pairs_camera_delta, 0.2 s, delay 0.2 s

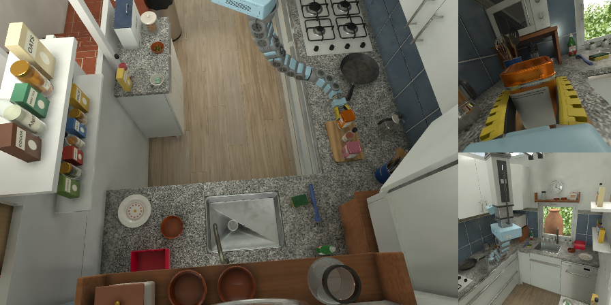R 762 -229 1860, 24 91 -35, -97 23 -7, 70. Base. Camera 1806, -2 -35 -94

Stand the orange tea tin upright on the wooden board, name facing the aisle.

position x=+3 y=+4 z=+1 rotation rx=+0.4 ry=+0.0 rz=+0.1 grip=-10 | base forward=+0 left=+0 turn_left=+0.0
